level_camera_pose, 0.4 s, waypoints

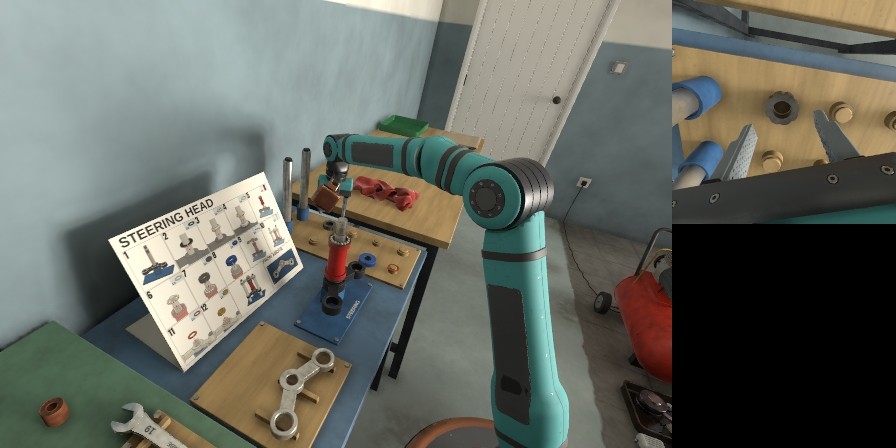R 47 570 1010, -1 100 0, 100 1 -6, 66. Camera 642, 6 52 85, 99 -11 0
R512642503499600500600501494066

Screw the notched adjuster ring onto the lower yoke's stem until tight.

R511656503500600500599500489066
